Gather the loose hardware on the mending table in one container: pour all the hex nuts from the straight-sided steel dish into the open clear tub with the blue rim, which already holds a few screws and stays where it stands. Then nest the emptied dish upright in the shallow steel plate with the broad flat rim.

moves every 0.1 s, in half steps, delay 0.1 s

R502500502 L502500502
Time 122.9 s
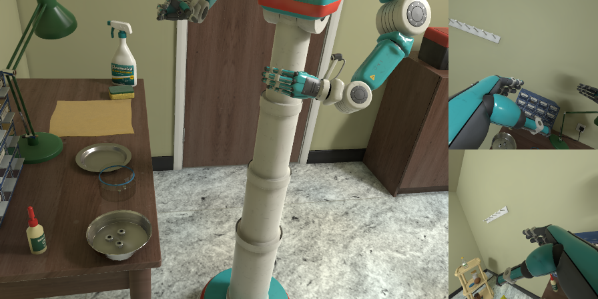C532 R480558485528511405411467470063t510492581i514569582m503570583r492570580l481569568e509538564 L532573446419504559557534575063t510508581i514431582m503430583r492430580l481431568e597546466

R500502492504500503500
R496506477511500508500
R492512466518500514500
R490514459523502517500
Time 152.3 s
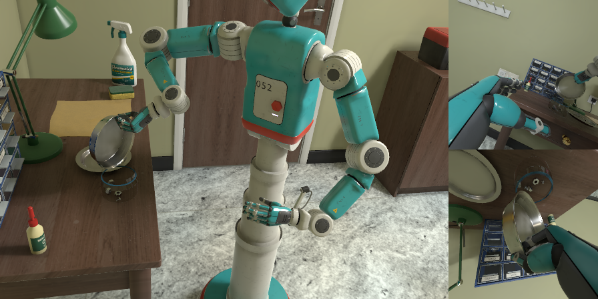C532 R442631492405504532482575437000t509522582i513529581m503530580r491530580l483531572e462592535 L532657446419504559557533575063t510508581i514431582m503430583r492430580l481431568e599627461

R500510520465514499500i498485491m500496498r502496499l499498499
R500510522464514499500
R498510522464514499500
R498512520464516497500i498486491m500495497r501495497l498497499
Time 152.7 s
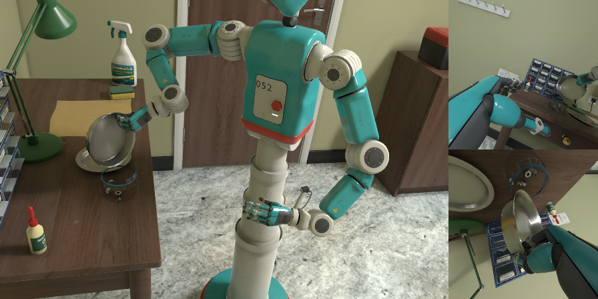C532 R441634496409514540475558422000t509522582i514529581m503530580r492531581l483532572e463592540 L532657446419504559557533575063t510508581i514431582m503430583r492430580l481431568e599627461

R498512520466516497500
R500512520465514499500
R500514518465514499500t505529484i498487492m500496497l497497499
R500514518464516497500
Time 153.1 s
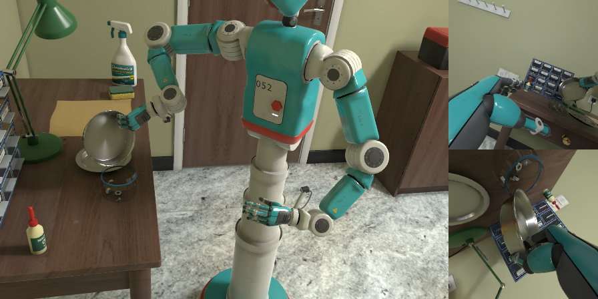C532 R441637501414527544467538414000t509522582i514529581m504530580r492531581l484533572e464591543 L532657446419504559557533575063t510508581i514431582m503430583r492430580l481431568e599627461

R498514518464516497500
R498514518465514499500
R498514518465514499500
R500514518465516499500
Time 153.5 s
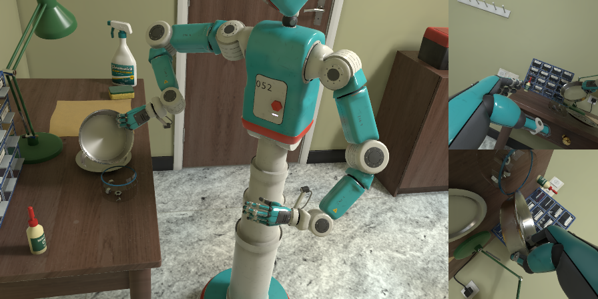C532 R440641504420540545458516411000t509522582i514529581m503531580r492531581l483533573e465591546 L532657446419504559557533575063t510508581i514431582m503430583r492430580l481431568e599627461

R500516518464516499500
R501516516464514499500t506528484i498488493m501495497l496496498
R499516516464514497500
R499516516466516497500m501494496
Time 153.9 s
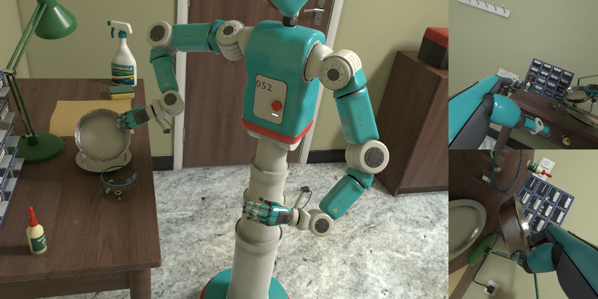C532 R440645508426552542448495415000t509522582i514529581m502531580r492531581l483533573e466591547 L532657446419504559557533575063t510508581i514431582m503430583r492430580l481431568e599627461

R501516516465516499500i498486492m502493495l496496499
R501518515465514499500
R501518515465514499500
R501518515464516499500
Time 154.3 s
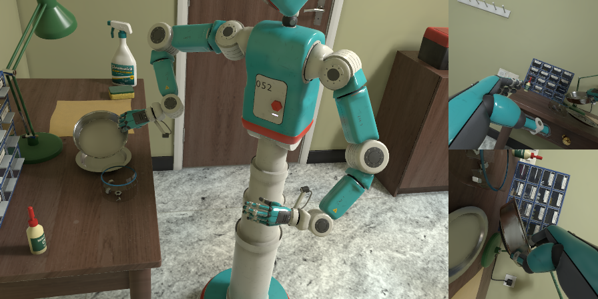C532 R439650511431563535439476424000t510523581i514530582m503531580r492531581l483534572e466592548 L532657446419504559557533575063t510508581i514431582m503430583r492430580l481431568e599627461

R499518514464516499500
R499518514466514497500
R502520513466514497500
R502520511465514499500
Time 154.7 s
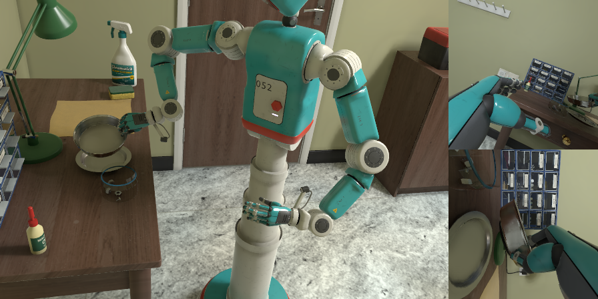C532 R439654514436573525431460440000t510523581i514530582m502531580r492531581l483533572e467594548 L532657446419504559557533575063t510508581i514431582m503430583r492430580l481431568e599627461

R502518511467514500500
R500516510472514499500
R500516508474512499500
R502522509482508500500
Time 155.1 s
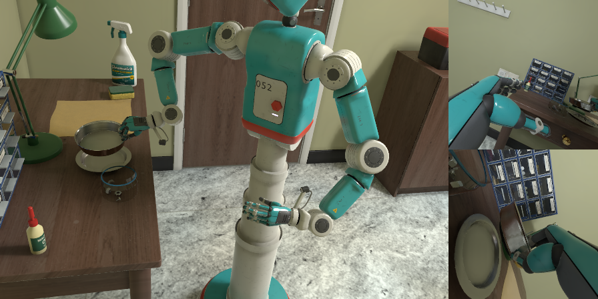C532 R438659516439578514425450457000t510522581i514530582m502531580r492530580l483533572e467597547 L532657446419504559557533575063t510508581i514431582m503430583r492430580l481431568e599627461

R502526509489504502500e499520484
R503518505496502501500
Rt503527484r500497498
hold
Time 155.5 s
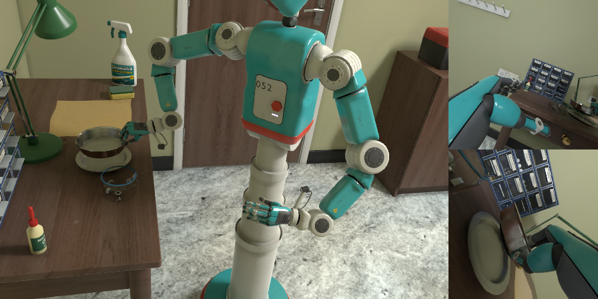C532 R438664517440580509423446465000t511522581i514530582m503530580r492530580l483533572e467600544 L532657446419504559557533575063t510508581i514431582m503430583r492430580l481431568e599628461

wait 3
Rt504527485m501493495r501498499l497497499
hold
hold
R503510505500500500500
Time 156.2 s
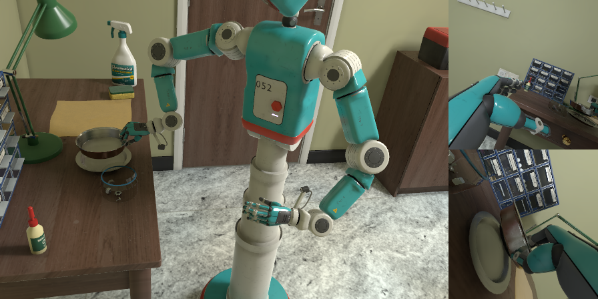C532 R438664517440580510423447465000t510522581i514530582m503531580r492530580l483533572e467600544 L532657446419504559557533575063t510508581i514431582m503430583r492430580l481431568e599628461

R502526511
R502534511498500498500
R501532506
R503526505
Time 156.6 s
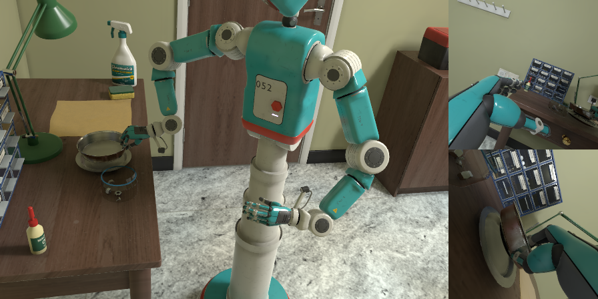C532 R438669518442581509422448466000t510523581i514530582m503531580r492531580l483533572e468603543 L532657446419504559557533575063t510508581i514431582m503430583r492430580l481431568e599628461

R504518503
R504508501
hold
R502498500
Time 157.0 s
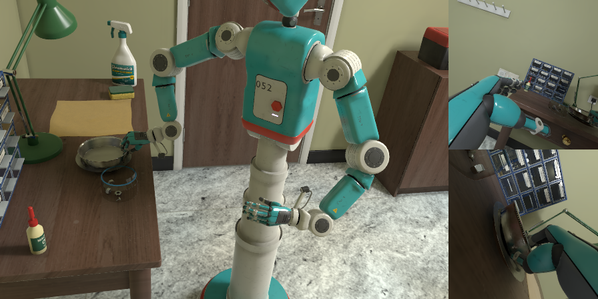C532 R438674519442581509422448466000t510523581i514530582m503531580r492531580l483532572e469607541 L532657446419504559557533575063t510508581i514431582m503430583r492430580l481431568e599628461

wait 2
Rt500499500i500506501m500509502r499508502l491508501
Rt500499500m500508502r500509502l490511502
Rt500499500i500514503m500511503r500513504l491511501
R502500500500500500500t500501500i500514503m500512503r500513502l493512499
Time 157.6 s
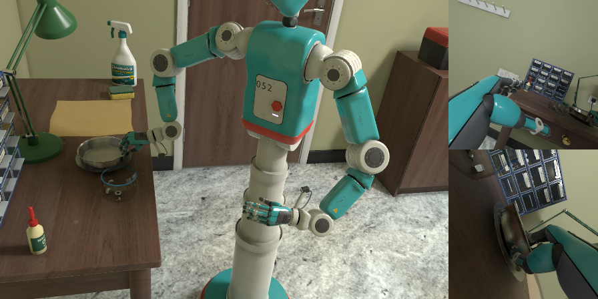C532 R438674519442581509422448466004t510522581i514535583m503537582r492538582l475541574e469607541 L532657446419504559557533575063t510508581i514431582m503430583r492430580l481431568e599628461

Rt500501500i500514502m500511502r500512501l495512499
Ri500512500m500511501r499510500l498508499
Ri501510499m500511500r499511499l500505499
Ri501510499m500511500r499511499l501505499
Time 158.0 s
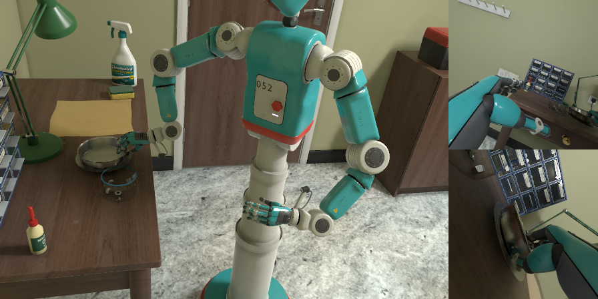C532 R438674519442581509422448466019t510523581i514552585m503551584r491552584l470553573e469607541 L532657446419504559557533575063t510508581i514431582m503430583r492430580l481431568e599628461

Ri501509499m500511499r499510499l502503500
Ri500508499r500506499l503502500
Rl502502500
hold
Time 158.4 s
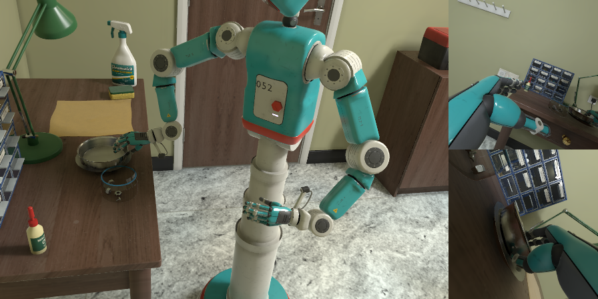C532 R438674519442581509422448466030t510523581i515562584m503563584r490563583l472557572e469607541 L532657446419504559557533575063t510508581i514431582m503430583r492430580l481431568e599628461

Rl500502499
R506488501t500472501i499504499m500504499r501504498l508507497
R516468503t501460496i500506498m500506499r501506498l507509496
R526448505t502458491i500506498l505508497
R533432507t502469489l503506497
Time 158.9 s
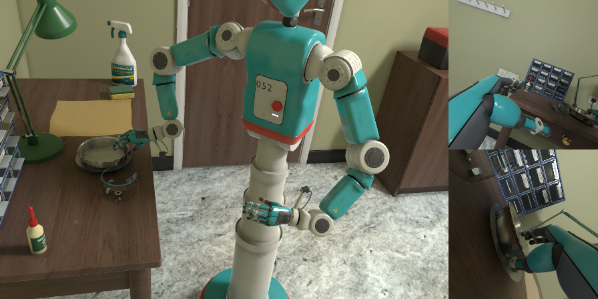C532 R440671519442581509422448466049t510507584i514566583m503567583r491567581l479563571e468605543 L532657446419504559557533575063t510508581i514431582m503430583r492430580l481431568e599628461

R533422507t500498499i500503499
R533420507t499510505
R529426506t499512506
R524434503
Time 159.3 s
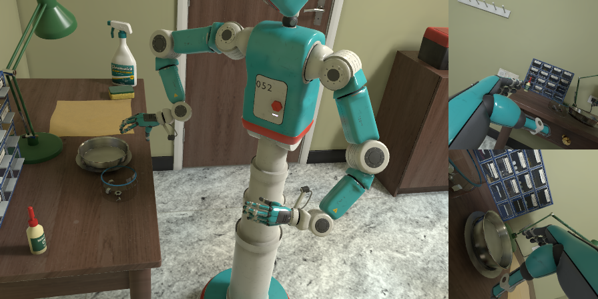C532 R446656520442581509422448466063t511485578i514568583m503570583r492570580l482568568e468594550 L532657446419504559557533575063t510508581i514431582m503430583r492430580l481431568e599628461

R516454501
R510478502
hold
hold
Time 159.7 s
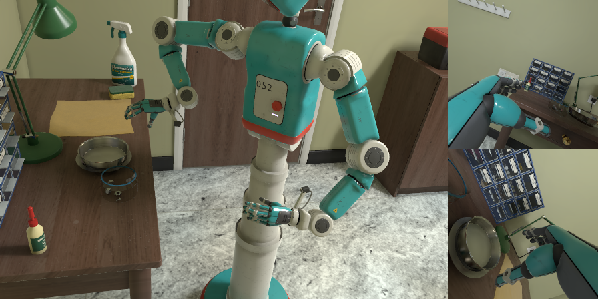C532 R449646520442581509422448466063t510491581i514568582m503570583r492570580l482569568e469588554 L532657446419504559557533575063t510508581i514431582m503430583r492430580l481431568e599628461

hold
hold
hold
R502500502
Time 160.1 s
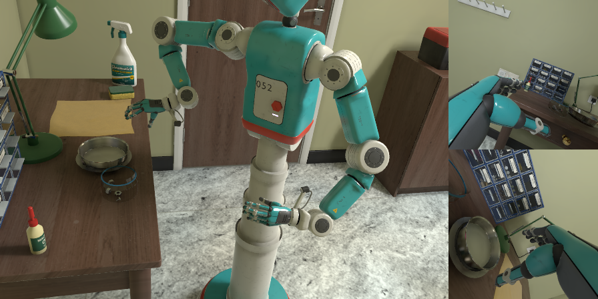C532 R449646520442581509422448466063t510492581i514568582m503570583r492570580l482569568e469588554 L532657446419504559557533575063t510508581i514431582m503430583r492430580l481431568e599628461

hold
hold
hold
hold
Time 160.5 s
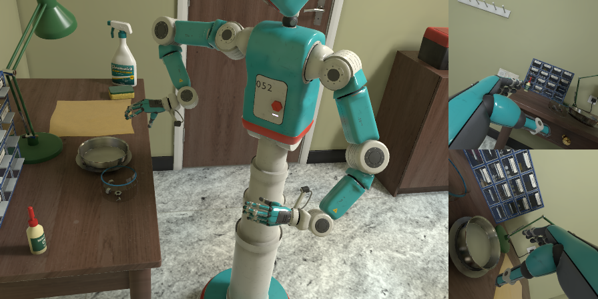C532 R449647520442581509422448466063t510492581i514568582m503570583r492570580l482569568e469588554 L532657446419504559557533575063t510508581i514431582m503430583r492430580l481431568e599628461

done
